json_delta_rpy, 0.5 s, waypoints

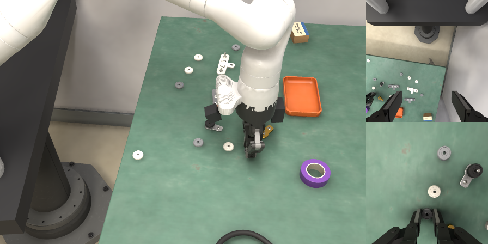R 681 -386 25, 0 0 -100, 0 100 0, 21. L 460 1 323, 0 0 -100, 0 100 0, 85. Camera 543 -953 730, 0 67 -74, 100 -3 -3

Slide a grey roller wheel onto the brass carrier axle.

{"right": {"position": {"x": 6.7, "y": 7.7, "z": 34.3}, "rotation": {"roll": 0.0, "pitch": 0.0, "yaw": 3.9}, "grip": 0.14}}
